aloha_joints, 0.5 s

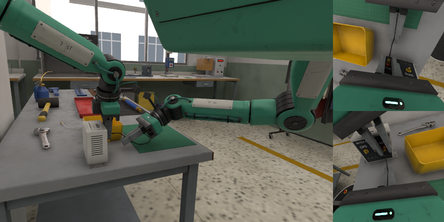R joints 18 28 -40 90 -95 50 -65, 546 -49 27, 17 85 -50, 98 -20 -2, 1. L joints 81 16 -116 95 -118 61 -9, 557 9 60, 23 -3 -97, -95 19 -24, 18. Torso joints 746. Base. Camera -74 249 296, 78 -58 -23, -59 -81 5
[1.418, 0.274, -2.024, 1.664, -2.055, 1.056, -0.158, 0.17, 0.317, 0.482, -0.690, 1.562, -1.652, 0.877, -1.142, 0.01, 0.746, 0.000, 0.000, 0.000]

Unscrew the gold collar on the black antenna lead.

[1.312, 0.066, -1.893, 1.000, -1.259, 1.532, -0.855, 0.17, 0.317, 0.482, -0.691, 1.564, -1.653, 0.877, -1.142, 0.00, 0.746, 0.000, 0.000, 0.000]
